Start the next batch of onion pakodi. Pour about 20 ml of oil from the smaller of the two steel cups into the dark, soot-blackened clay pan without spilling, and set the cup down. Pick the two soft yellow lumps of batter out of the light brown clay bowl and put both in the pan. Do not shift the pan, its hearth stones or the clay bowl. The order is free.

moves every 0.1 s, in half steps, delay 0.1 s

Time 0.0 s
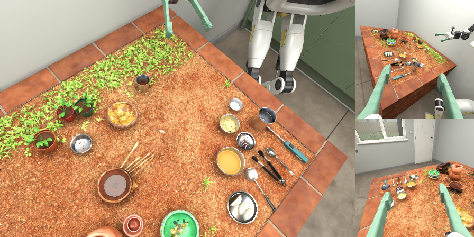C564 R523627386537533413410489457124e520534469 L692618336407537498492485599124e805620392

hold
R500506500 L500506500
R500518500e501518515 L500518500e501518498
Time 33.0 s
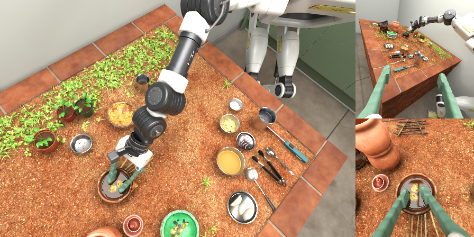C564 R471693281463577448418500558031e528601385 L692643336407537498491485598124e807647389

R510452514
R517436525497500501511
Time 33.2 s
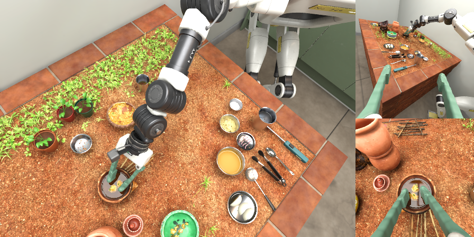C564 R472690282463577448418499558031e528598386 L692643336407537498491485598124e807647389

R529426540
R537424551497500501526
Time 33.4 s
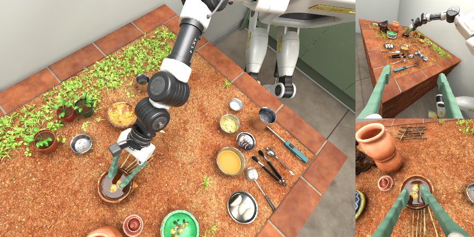C564 R474683284462576447418500558031e526592390 L692643336407537498492485598124e807647389

R542432561
R543442564500500500517
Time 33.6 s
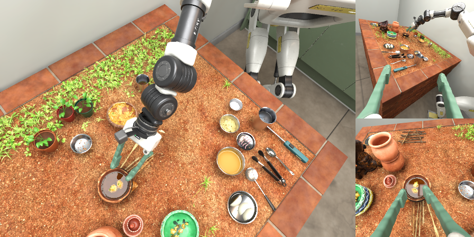C564 R478675290462575446418500558050e524583398 L692643336407537498492485598124e807647389

R540452556
R532464543500500500506
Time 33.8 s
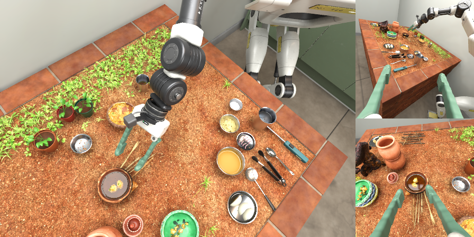C564 R483668297462574445418500557064e522576406 L692643336407537498492485598124e807647389

R521478531
R511488517
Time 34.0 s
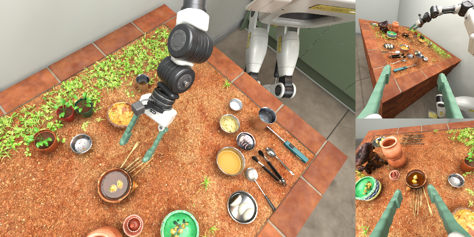C564 R486663302462574445418500557070e521572412 L692643336407537498492485599124e807647389

R504494506
R502500501502500501500
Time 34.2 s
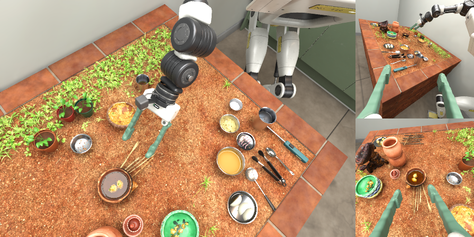C564 R488662304462574445418500557070e520571414 L692643336407537498492485598124e807647389

R500500500
hold
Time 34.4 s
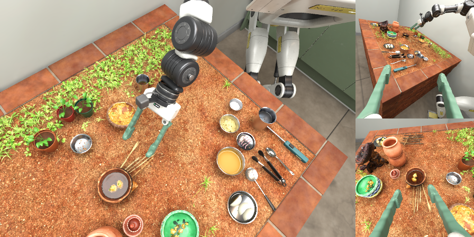C564 R488662304461574445418500557070e521571414 L692643336407537498491485598124e807647389

hold
hold
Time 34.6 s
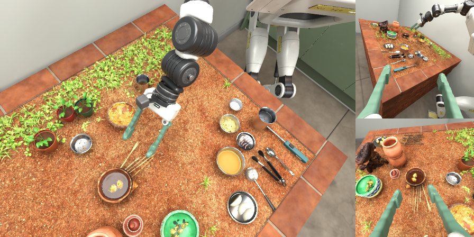C564 R488662304461574445418500557070e521571414 L692643336407537498491485598124e807647389

hold
hold
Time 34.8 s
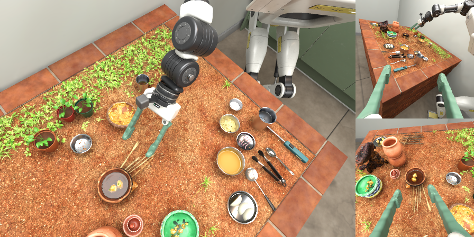C564 R488662304461574445418500557070e521571414 L692643336407537498491485598124e807647389

hold
hold
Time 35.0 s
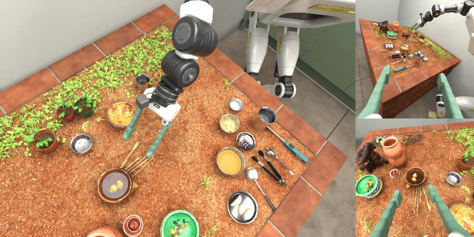C564 R488662304461574445418500557070e521571414 L692643336407537498491485598124e807647389

hold
hold
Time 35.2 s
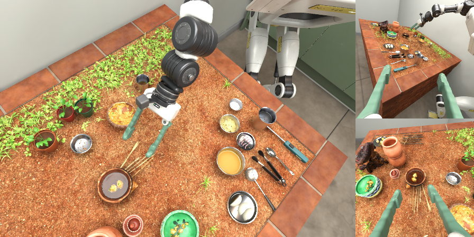C564 R488662304461574445418500557070e521571414 L692643336407537498491485598124e807647389

hold
hold
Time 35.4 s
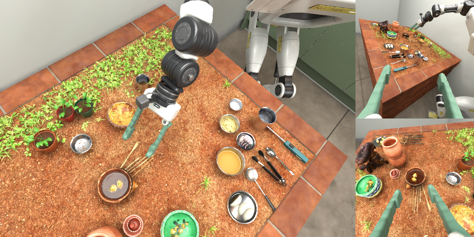C564 R488662304461574445418500557070e521571414 L692643336407537498491485598124e807647389

hold
hold
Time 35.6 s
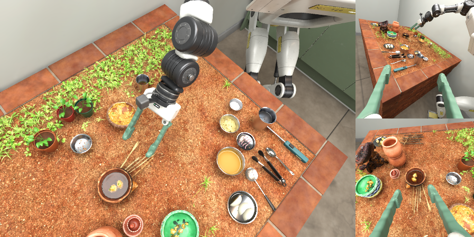C564 R488662304461574445418500557070e521571414 L692643336407537498491485598124e807647389

hold
hold
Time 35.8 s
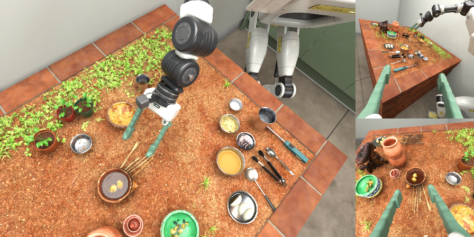C564 R488662304461574445418500557070e521571414 L692643336407537498491485598124e807647389

done
